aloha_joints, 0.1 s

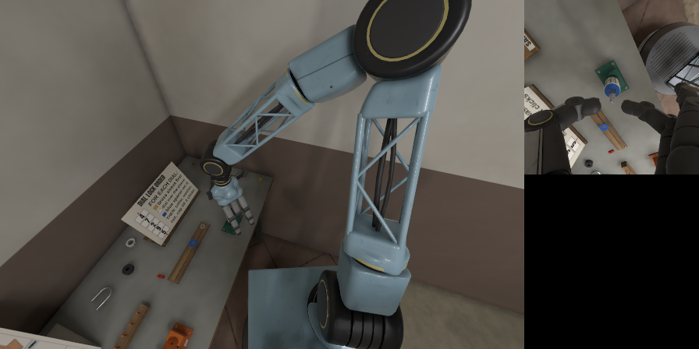R joints 11 30 61 129 -41 42 -137, 427 314 141, 2 1 -100, -80 -60 -2, 30, tips 0 -28 158, 30 107 170, 0 25 160, -30 107 170. Torso joints 452. Base. Camera 17 200 819, 64 -3 -76, -4 -100 0
[0.188, 0.522, 1.068, 2.259, -0.724, 0.734, -2.389, 0.20, 0.000, -0.028, 0.158, 0.030, 0.107, 0.170, 0.000, 0.025, 0.160, -0.030, 0.107, 0.170, 0.452, 0.000, 0.000, 0.000]

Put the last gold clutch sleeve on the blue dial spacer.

[0.148, 0.449, 1.031, 2.180, -0.575, 0.817, -2.148, 0.21, 0.000, -0.029, 0.158, 0.030, 0.120, 0.161, 0.000, 0.026, 0.160, -0.030, 0.120, 0.160, 0.452, 0.000, 0.000, 0.000]
